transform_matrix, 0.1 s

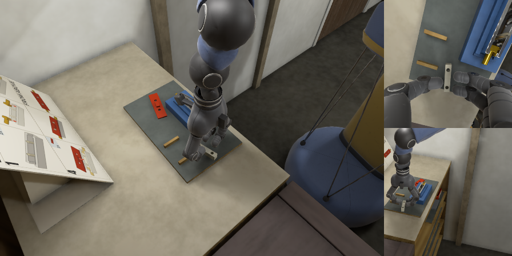R 818 -28 834, 1 0 -100, -88 -48 -1, 19, tips 0 -21 158, 15 20 160, -15 20 160. Base. Camera 998 319 1422, -23 -57 -79, -91 41 -2
matrix: 0.482 -0.876 0.007 0.818 -0.876 -0.482 -0.001 -0.028 0.004 -0.006 -1.000 0.834; gripper: 0.019; thumb: 0.000 -0.021 0.158; index: 0.015 0.020 0.160; middle: -0.015 0.020 0.160
base: 0.000 0.000 0.000

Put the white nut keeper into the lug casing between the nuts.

matrix: 0.482 -0.876 0.008 0.818 -0.876 -0.482 -0.001 -0.028 0.005 -0.006 -1.000 0.826; thumb: 0.000 -0.022 0.158
